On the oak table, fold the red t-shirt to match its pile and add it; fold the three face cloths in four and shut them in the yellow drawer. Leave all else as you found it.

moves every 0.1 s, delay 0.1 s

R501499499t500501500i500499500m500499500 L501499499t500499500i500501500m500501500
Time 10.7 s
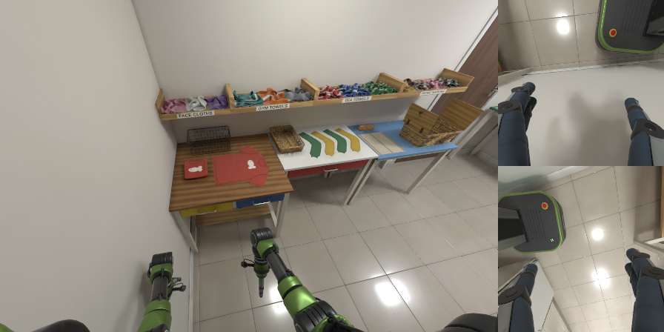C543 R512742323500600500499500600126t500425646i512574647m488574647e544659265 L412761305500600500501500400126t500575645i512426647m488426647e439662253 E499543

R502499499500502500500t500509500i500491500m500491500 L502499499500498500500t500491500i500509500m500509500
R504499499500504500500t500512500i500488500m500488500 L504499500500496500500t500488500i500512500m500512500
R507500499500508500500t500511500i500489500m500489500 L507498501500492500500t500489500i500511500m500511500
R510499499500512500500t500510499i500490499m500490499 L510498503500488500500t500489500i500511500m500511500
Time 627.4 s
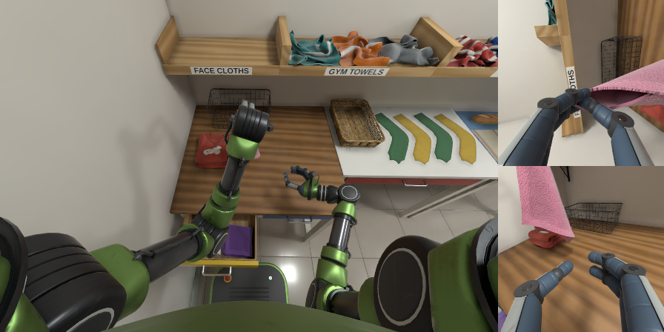C557 R547671356448531580584500554022t500480646i512519647m488519647e555653242 L501607385502523597480595477000t500504644i512505644m488495647e472641286 E500557

L498498498502494496500
L498498498502493495500
L498498499503492494500
L497497499503492494500
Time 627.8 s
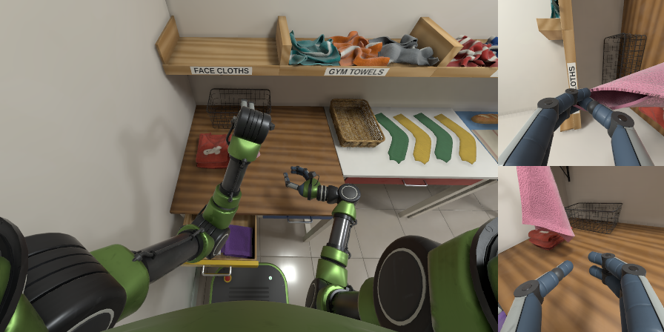C557 R547671356448531580584500554022t500480646i512519647m488519647e555653242 L500607385497521598485597478000t500504644i512505644m488495647e472641286 E500557

L497497499503492494500
L497497499503492494500
L497497499503491493500
L497497499503491493500
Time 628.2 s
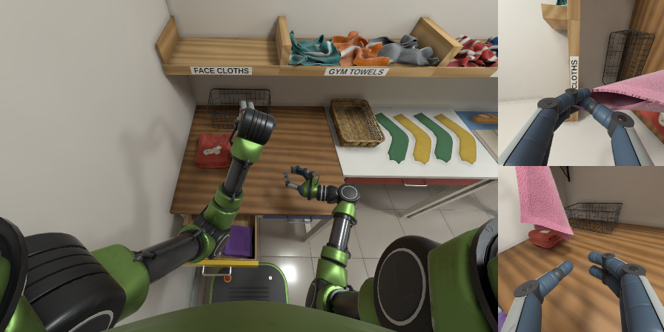C558 R542675352447531579583500555022t500480646i512519647m488519647e551657238 L494610380487519597495598481000t500504644i512505644m488495647e469646280 E500557

L497497499503491494500
L498498499503491494500
L498498498503492494500
L497497498503492494500
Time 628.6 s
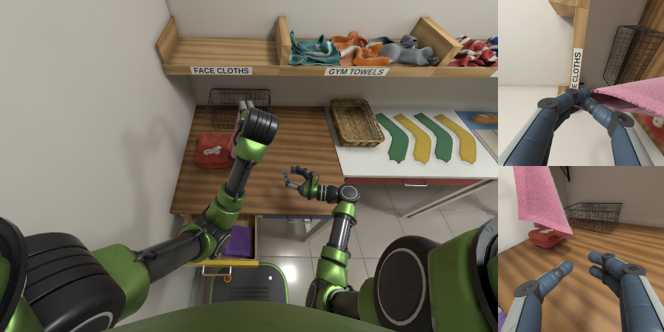C558 R542675352447531579583500555022t500480646i512519647m488519647e551657238 L493610380478517596505599484000t500504644i512505644m488495647e470645280 E500557

L497497499503492494500
L497497499502491494500
L497497499502491493500
L497497499503491493500
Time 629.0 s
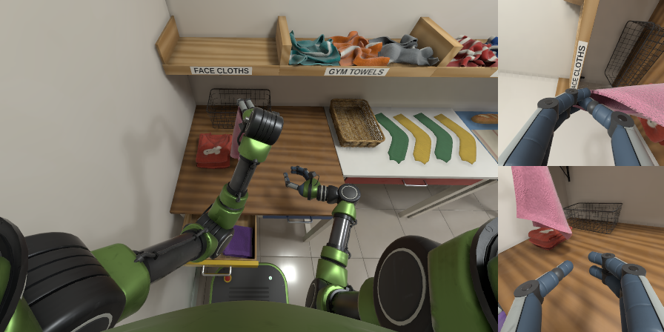C558 R542675352447531579583500555022t500480646i512519647m488519647e551657238 L492609380469515594513598488000t500504644i512505644m488495647e471644281 E500557

L497497499503492494500
L497497499503492494500
L497497499503491494500
L497497499503491494500
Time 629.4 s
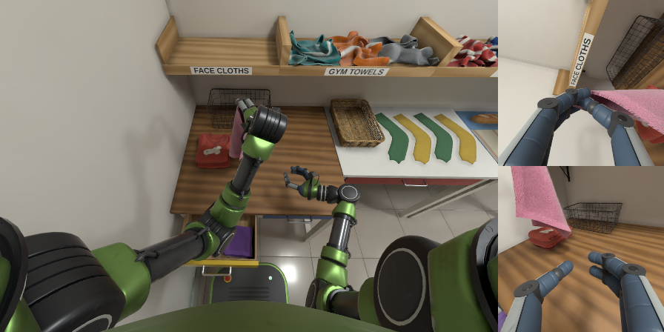C558 R542675352447531579583500555022t500480646i512519647m488519647e551657238 L491608380461515591522597493000t500503644i512505644m488495647e472643281 E500557

L498497499503491494500
L497497499503492493500
L497497500503492493500
L496497499503492494500
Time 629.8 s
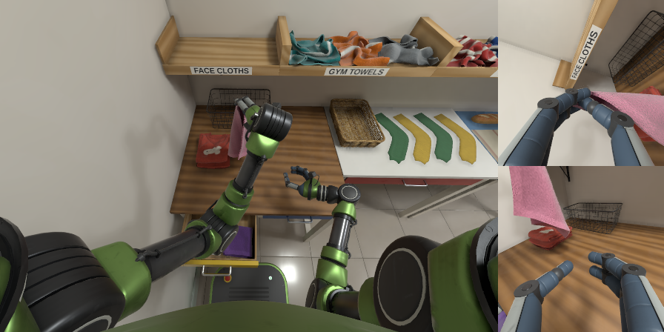C558 R542675352447531579583500555022t500480646i512519647m488519647e551657238 L490607380452515586530596499000t500503644i512505644m488495647e474642283 E500557

L497497499503491494500
L497497499503491494500
L497497500502491493500
L497497499502492494500
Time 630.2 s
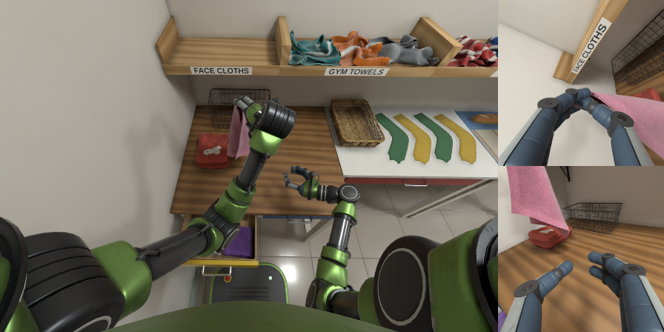C558 R542675352447531579583500555022t500480646i512519647m488519647e551657238 L489607380445516582536593506000t500503644i512505644m488495647e476641284 E500557

L497497499503492494500
L497497499503491494500
L497497499503491493500
L497497499503491493500
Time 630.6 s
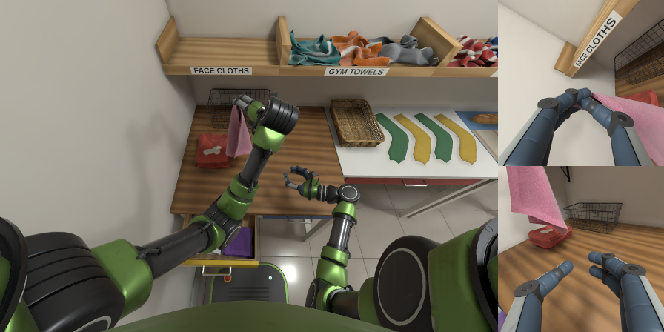C558 R542675352447531579583500555022t500480646i512519647m488519647e551657238 L488606380438518576542590513000t500503644i512505644m488496647e477639286 E500557

L497498499503492494500
L497497500503492494500
L497497500502493495500
L497497499502494496500
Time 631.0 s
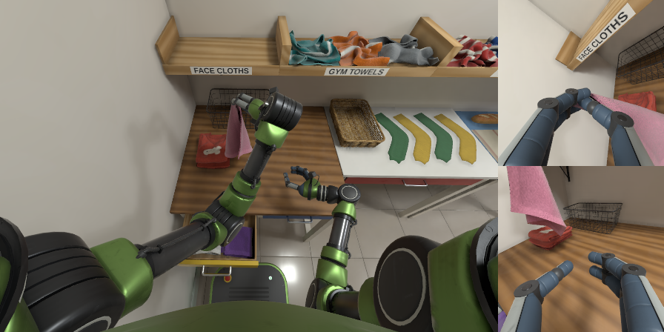C558 R542675352447531579583500555022t500480646i512519647m488519647e551657238 L488605380431521570547586521000t500503644i512505644m488496647e478638287 E500557

L497498499501496497500
hold
hold
hold
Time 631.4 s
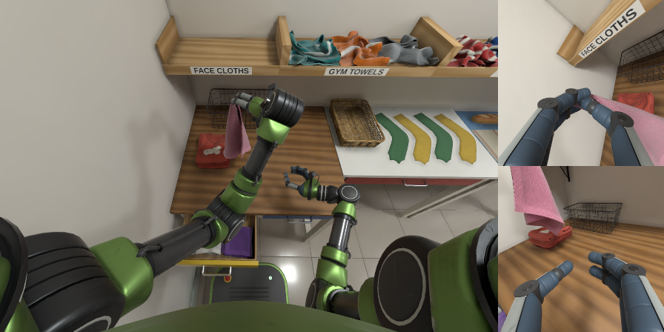C558 R542675352447531579583500555022t500480646i512519647m488519647e551657238 L487605380428523566549583525000t500503644i512505644m488496647e479636289 E500557

hold
hold
hold
hold
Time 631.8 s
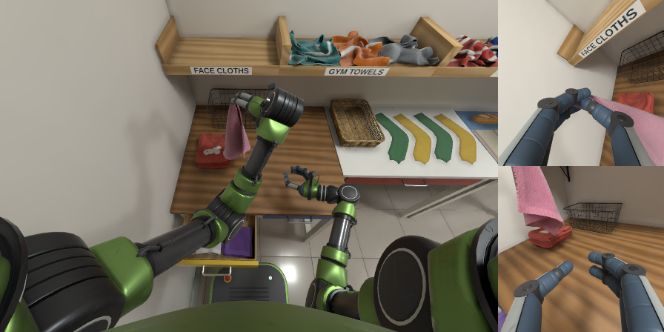C558 R542675352447531579583500555022t500480646i512519647m488519647e551657238 L487605380428523566550583525000t500503644i512505644m488496647e479636289 E500557

hold
hold
hold
hold
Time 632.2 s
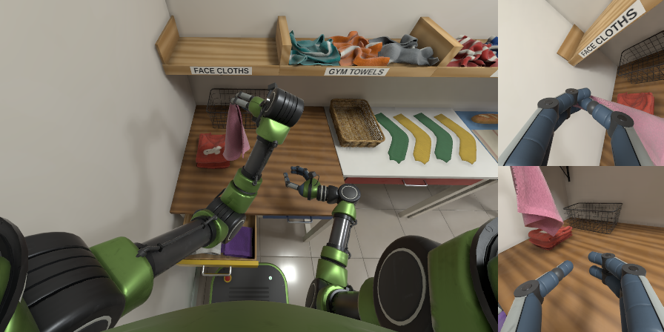C558 R542675352447531579583500555022t500480646i512519647m488519647e551657238 L487605380428523566550583525000t500503644i512505644m488496647e479636289 E500557

hold
hold
hold
hold
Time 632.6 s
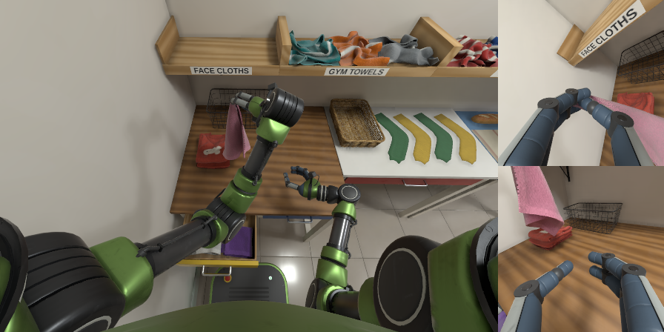C558 R542675352447531579583500555022t500480646i512519647m488519647e551657238 L487605380428523566550583525000t500503644i512505644m488496647e479636289 E500557

hold
hold
hold
hold
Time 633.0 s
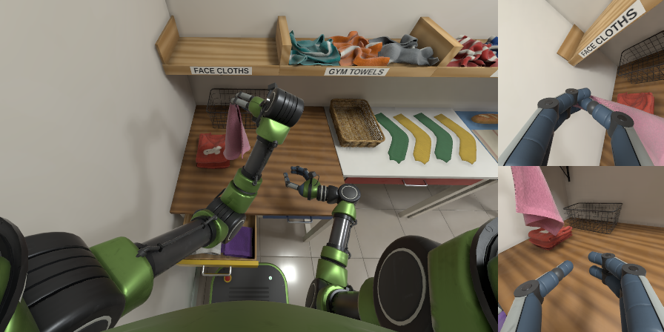C558 R542675352447531579583500555022t500480646i512519647m488519647e551657238 L487605380428523566550583525000t500503644i512505644m488496647e479636289 E500557

hold
hold
hold
hold
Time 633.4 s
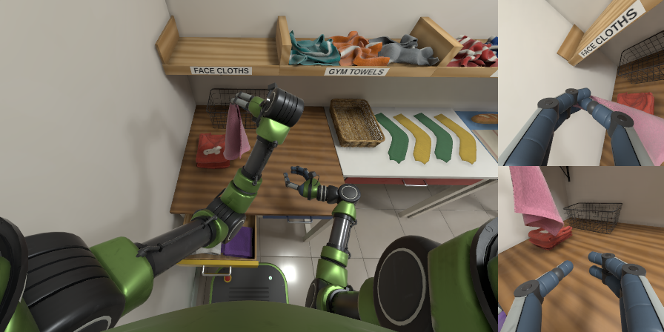C558 R542675352447531579583500555022t500480646i512519647m488519647e551657238 L487605380428523566550583525000t500503644i512505644m488496647e479636289 E500557

hold
hold
hold
hold
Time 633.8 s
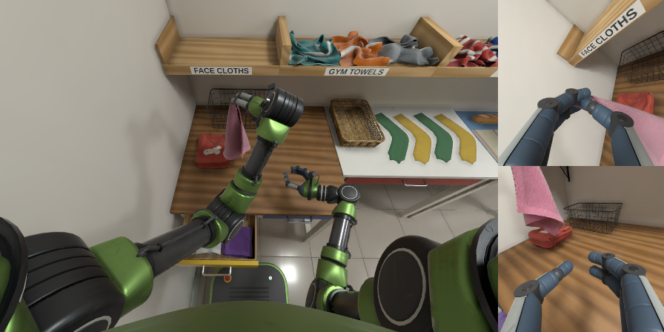C558 R542675352447531579583500555022t500480646i512519647m488519647e551657238 L487605380428523566550583525000t500503644i512505644m488496647e479636289 E500557

hold
hold
hold
hold
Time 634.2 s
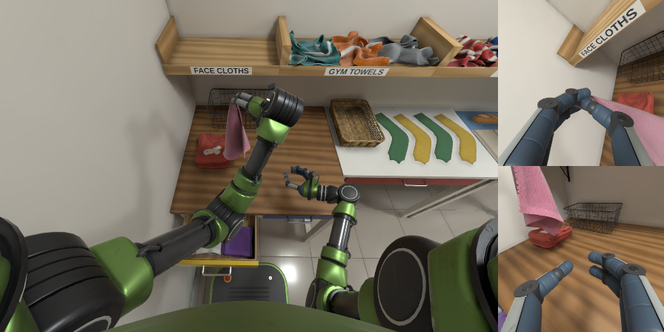C558 R542675352447531579583500555022t500480646i512519647m488519647e551657238 L487605380428523566550583525000t500503644i512505644m488496647e479636289 E500557

hold
hold
hold
hold
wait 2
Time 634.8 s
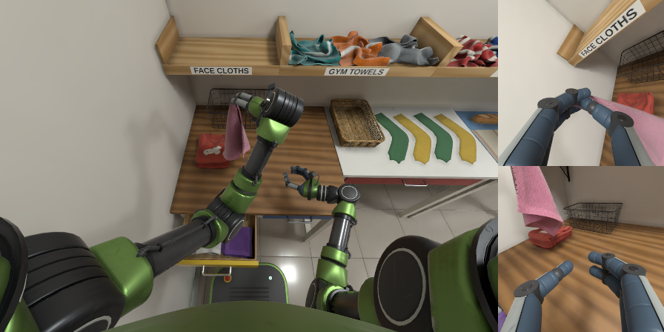C558 R542675352447531579583500555022t500480646i512519647m488519647e551657238 L487605380428523566550583525000t500503644i512505644m488496647e479636289 E500557

hold
hold
hold
hold
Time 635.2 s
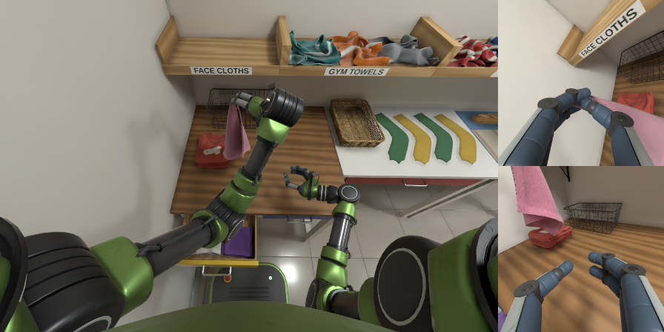C558 R542675352447531579583500555022t500480646i512519647m488519647e551657238 L487605380428523566550583525000t500503644i512505644m488496647e479636289 E500557

hold
hold
hold
hold
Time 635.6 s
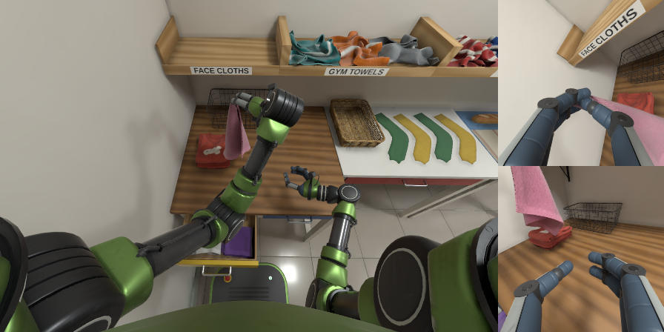C558 R542675352447531579583500555022t500480646i512519647m488519647e551657238 L487605380428523566550583525000t500503644i512505644m488496647e479636289 E500557

hold
hold
hold
hold
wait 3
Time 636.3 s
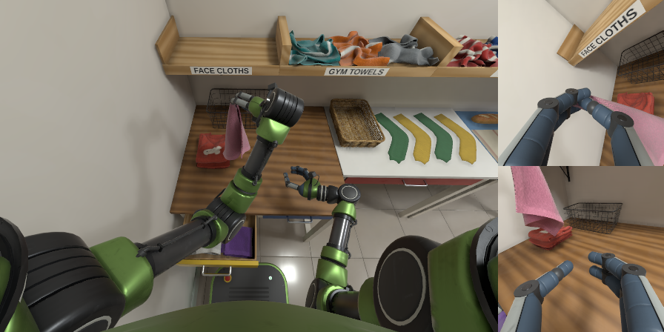C558 R542675352447531579583500555022t500480646i512519647m488519647e551657238 L487605380428523566550583525000t500503644i512505644m488496647e479636289 E500557

hold
hold
hold
hold
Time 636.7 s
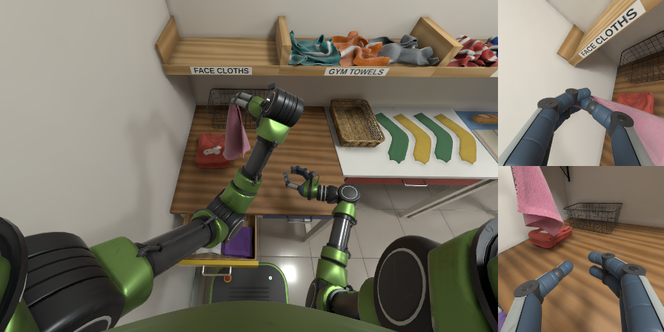C558 R542675352447531579583500555022t500480646i512519647m488519647e551657238 L487605380428523566550583525000t500503644i512505644m488496647e479636289 E500557

hold
hold
hold
hold
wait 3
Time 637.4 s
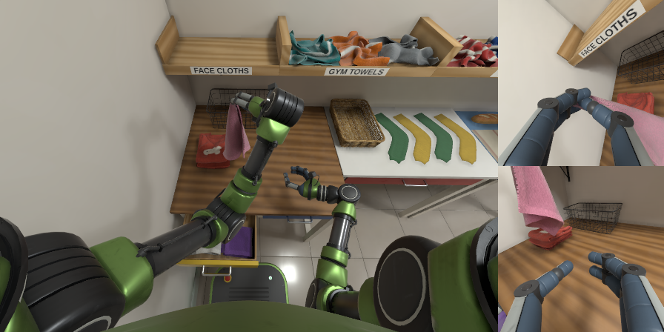C558 R542675352447531579583500555022t500480646i512519647m488519647e551657238 L487605380428523566550583525000t500503644i512505644m488496647e479636289 E500557

hold
hold
hold
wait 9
R494498498501500500500t500495500i500505500m500505500
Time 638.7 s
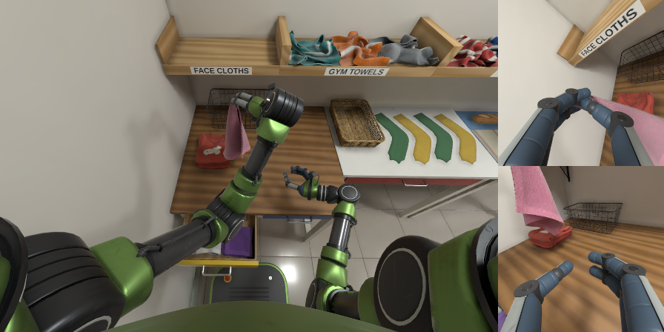C558 R542675352447531579583500555022t500480646i512519647m488519647e551657238 L487605380428523566550583525000t500503644i512505644m488496647e479636289 E500557

R489496496502502500500
R482493495503503501500
R477491494503505502500
R472489494504506502500
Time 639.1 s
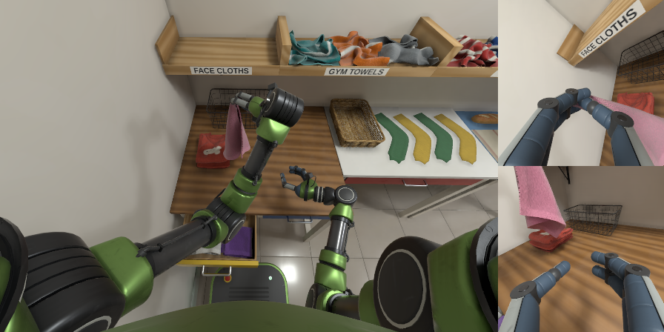C558 R538674351449529581585499553031t500475646i512523647m488524647e550657235 L487605380428523566550583525000t500503644i512505644m488496647e479636289 E500557

R468489494505506503500
R467489495506506503500
R467489496506506503500
R467489497505507503500
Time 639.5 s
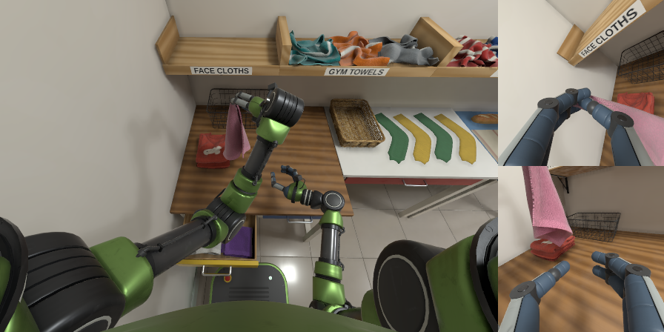C557 R532666354456523587589500546032t500475646i512524647m488524647e553651231 L492600385429523567550583524000t500503644i512505644m488496647e484632294 E500557

R466489498505507503500
R466490498505507502500
R466490499505506502500
R465490500505506502500
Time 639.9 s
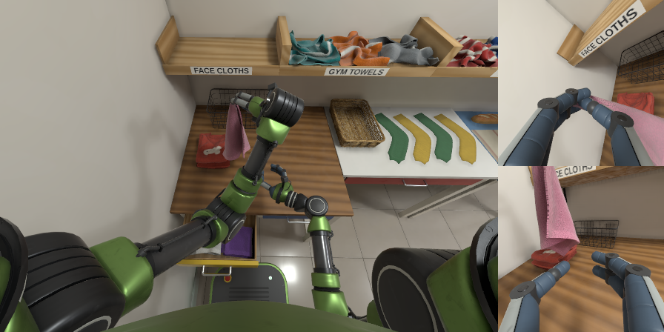C558 R516667349462517591592500539032t500475646i512524647m488524647e553654219 L487605380428523566550583525000t500503644i512505644m488496647e479636289 E500557

R463489502505506502500
R462490504504507501500
R463491506504507501500
R466492508504507501500
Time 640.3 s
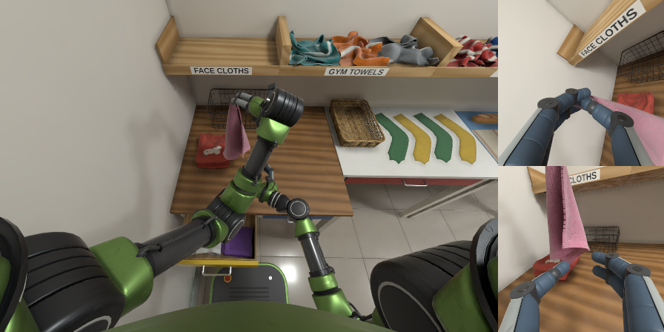C558 R503663351469511594595500531032t500475646i512524647m488524647e559654219 L487605380428523566550583525000t500503644i512505644m488496647e479636289 E500557

R471493510504506501500
R477495514502504501500
R483495518
R488497524500501500500
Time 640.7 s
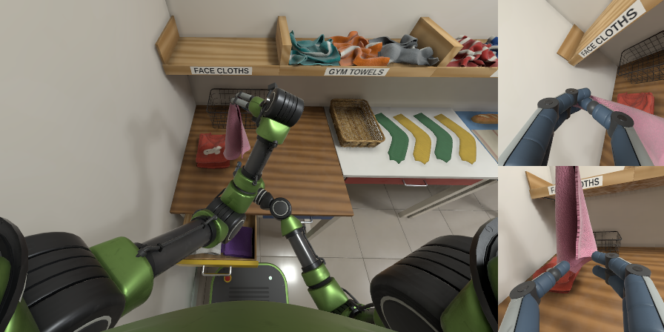C557 R499657360477507597597500523032t500475646i512524647m488524647e565651230 L492600385429523567550583524000t500503644i512505644m488496647e484632294 E500557

R492498526
R495499525
R497499519
R499499511
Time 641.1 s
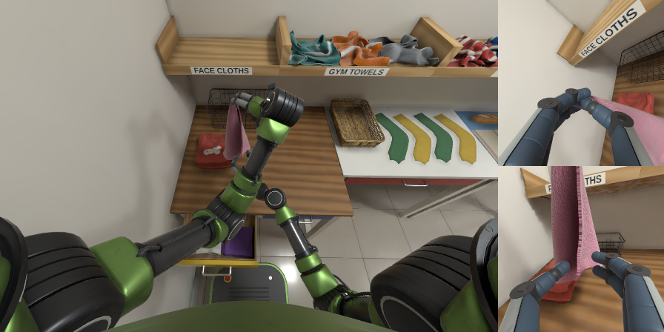C557 R496656369477507597597500523032t500475646i512524647m488524647e561652239 L492600385429523567550583524000t500503644i512505644m488496647e484632294 E500557

hold
hold
R499499499
hold
hold
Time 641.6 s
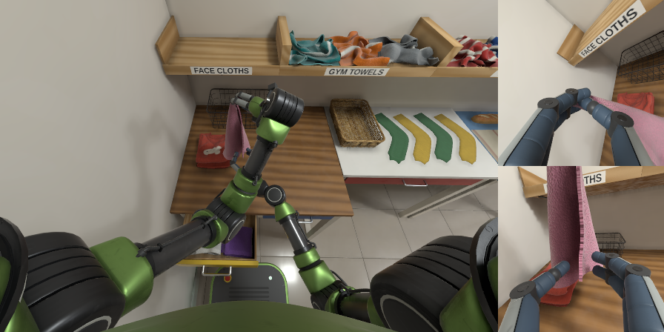C557 R496656371477507597597500523032t500475646i512524647m488524647e560653241 L492600385429523567550583524000t500503644i512505644m488496647e484632294 E500557

hold
R499499499
R498499499
hold
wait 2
